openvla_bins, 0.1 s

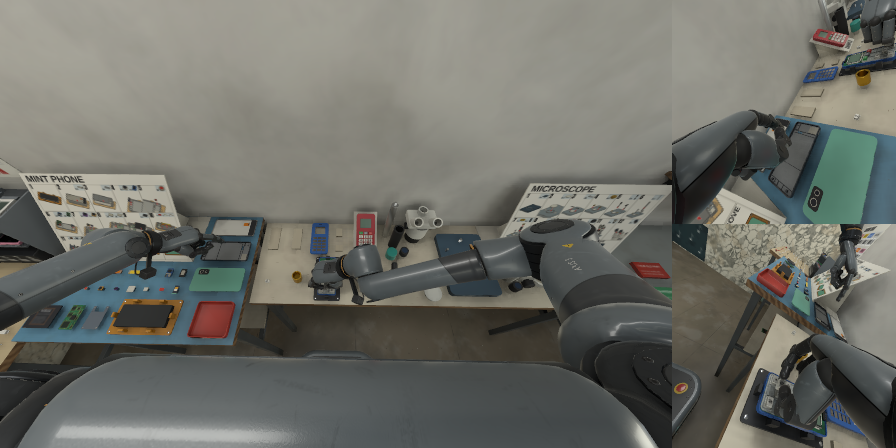R -34 198 712, 0 57 82, -98 -15 10, 0, tips 17 34 107, 25 57 109, 6 44 67, -13 41 60. L -410 90 684, 0 55 83, -58 68 -45, 0, tips 35 -77 95, 30 -110 121, 6 -40 65, -13 -37 59. Base. Camera 757, 0 -56 -83

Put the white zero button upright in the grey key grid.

128 130 130 128 128 128 0 128 128 128 128 128 128 128 128 128 128 128 128 128 128 128 128 128 128 0 128 128 128 128 128 128 128 128 128 128 128 128 128 128 128
